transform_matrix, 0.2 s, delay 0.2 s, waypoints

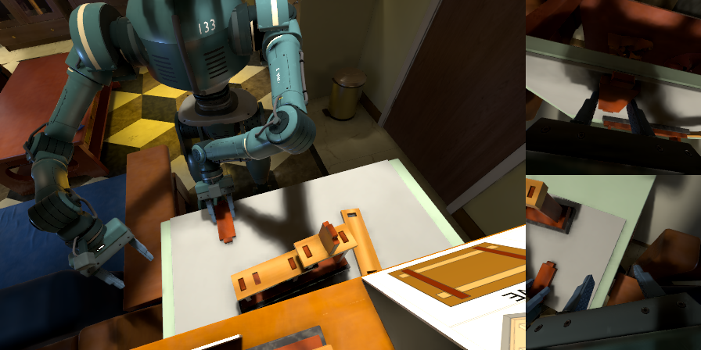R 545 -176 141, 32 31 -90, 71 -71 1, 70. L 373 11 25, 63 11 -77, -16 99 0, 49. Base. Camera 710 155 705, -57 -1 -82, 8 99 -7
right matrix: 0.633 0.707 0.315 0.545 0.637 -0.707 0.307 -0.176 0.440 0.006 -0.898 0.141; gripper: 0.070
left matrix: -0.758 -0.160 0.632 0.373 -0.121 0.987 0.105 0.011 -0.641 0.003 -0.767 0.025; gripper: 0.049
base: 0.000 0.000 0.000

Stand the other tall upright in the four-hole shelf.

right matrix: 0.633 0.707 0.315 0.545 0.637 -0.707 0.307 -0.176 0.440 0.006 -0.898 0.142
left matrix: -0.757 -0.169 0.632 0.374 -0.135 0.986 0.101 0.011 -0.639 -0.009 -0.769 0.048; gripper: 0.039
